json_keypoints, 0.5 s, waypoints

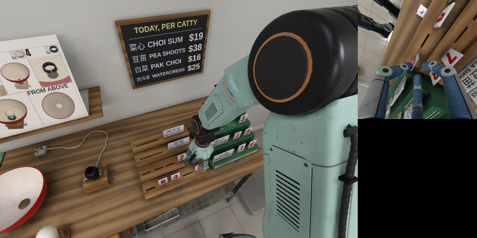R 353 51 896, -1 0 -100, 98 20 -1, 23, tips 0 -20 147, 17 10 147, -17 10 146. Base. Head -10 48. Camera 49 196 1535, 66 -12 -74, -18 -98 0
{"arm": {"points": [354.4, 51.3, 1016.3, 331.9, 46.4, 896.6, 374.5, 55.1, 896.1], "thumb": [0.0, -19.9, 146.5], "index": [17.2, 9.7, 146.6], "middle": [-16.8, 10.0, 146.5]}, "base": [0.0, 0.0, 0.000], "head": [-0.181, 0.840]}

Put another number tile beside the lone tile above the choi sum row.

{"arm": {"points": [354.0, 50.2, 990.3, 338.2, 46.7, 870.5, 367.4, 52.6, 870.2], "thumb": [0.0, -11.6, 146.6], "index": [9.5, 5.6, 146.8], "middle": [-10.7, 6.3, 146.7]}, "base": [-0.2, 0.3, 0.000], "head": [-0.181, 0.842]}
